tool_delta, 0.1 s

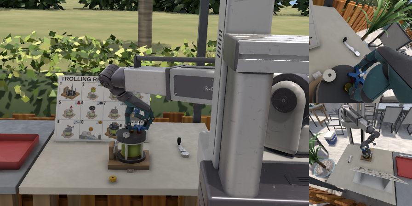R -45 471 1255, -1 100 1, 95 0 32, 47, tips 14 13 122, 23 74 123, 6 76 123, -8 29 65, -17 31 58. Base. Camera 621, 1 29 96, 100 -3 0

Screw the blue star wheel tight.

R501501500500499501502t500499500i499500500m500501500r500500501l501500500 B500500500
